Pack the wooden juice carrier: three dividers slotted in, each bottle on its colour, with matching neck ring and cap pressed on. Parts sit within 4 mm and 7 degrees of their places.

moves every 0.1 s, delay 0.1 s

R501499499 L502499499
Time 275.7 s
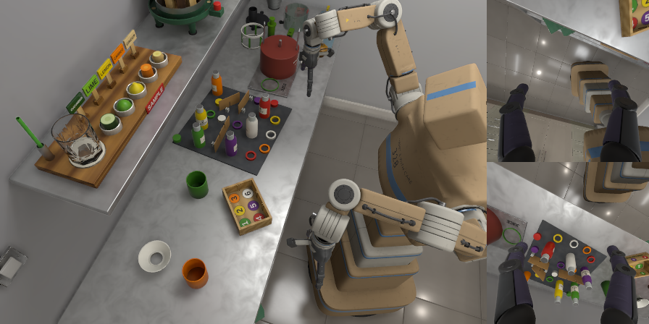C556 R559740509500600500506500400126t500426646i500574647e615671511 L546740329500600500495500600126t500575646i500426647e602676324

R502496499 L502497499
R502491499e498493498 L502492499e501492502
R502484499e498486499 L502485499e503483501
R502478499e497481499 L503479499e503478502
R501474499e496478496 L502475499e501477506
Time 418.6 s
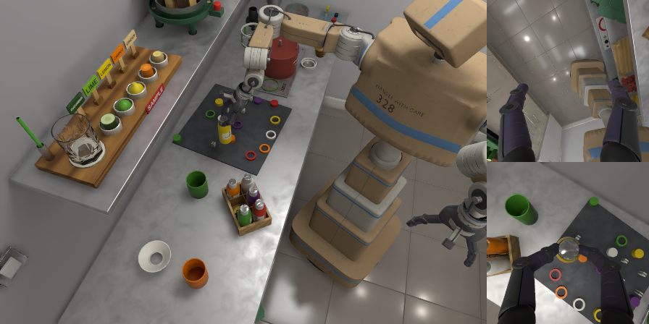C556 R479759472451586490480500598024t500481646i500521646e524689531 L617706327500600500428500569126t500575646i500426647e660641364

R521482456500480499500e494487480
R518482456500481499500
R516481455499481500500
R515482452499480500500
R512484454500481500500
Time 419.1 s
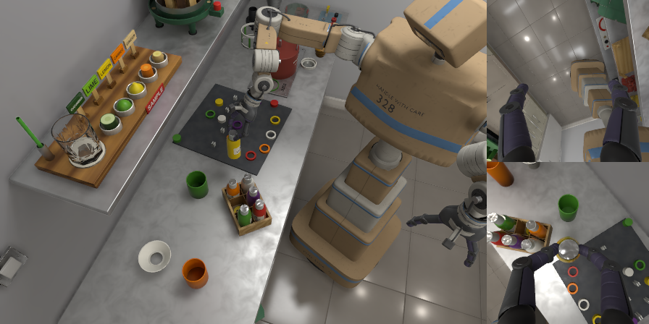C556 R489750447458587473446500584024t500481646i500521646e520683519 L617706327500600500428500569126t500575646i500426647e660641364

R510484453500481500500
R508485452500481500500
R506486451499481500500
R505489451499481500500
R503493452499481500500e503495462
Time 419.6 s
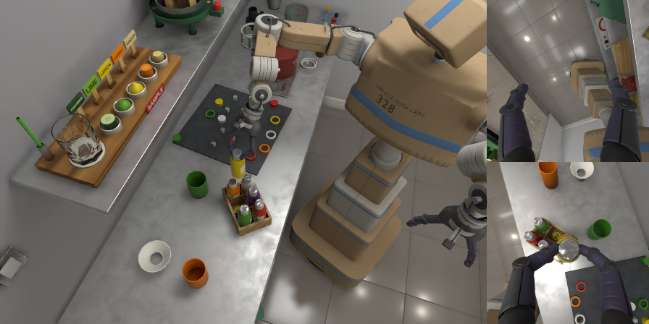C556 R492743420470587460420500559024t500481646i500521646e519680503 L617705327500600500428500569126t500575646i500426647e660641364

R501498457499484500500
R500503470499489501500
R501507484500494501500
R501505496500497500500
R502500500499499500500
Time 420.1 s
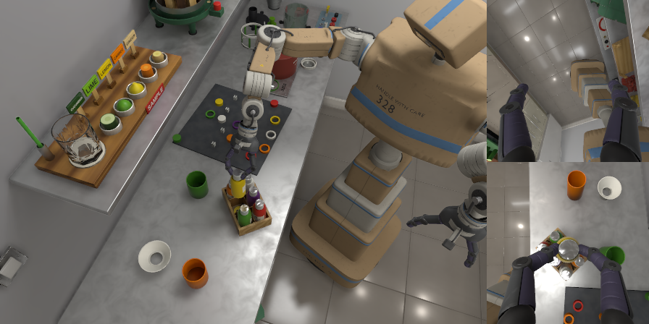C556 R492745402480587455408500540024t500481646i500521646e520679487 L617706327500600500428500569126t500575646i500426647e661640364

hold
hold
hold
hold
R501505501
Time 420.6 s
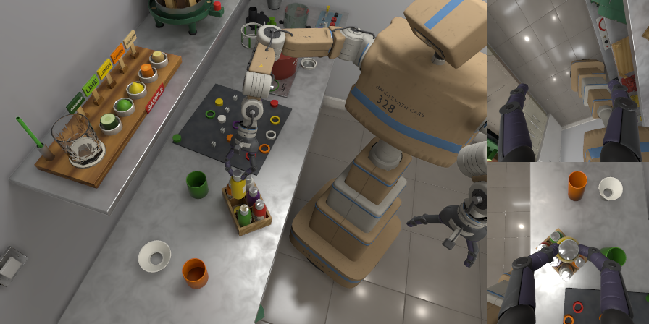C556 R492746402480587454408500540024t500481646i500521646e520680487 L617705327500600500428500569126t500575646i500426647e661640364

R502514500
R502528500500500501500
R501537500
R501539501
R502536501
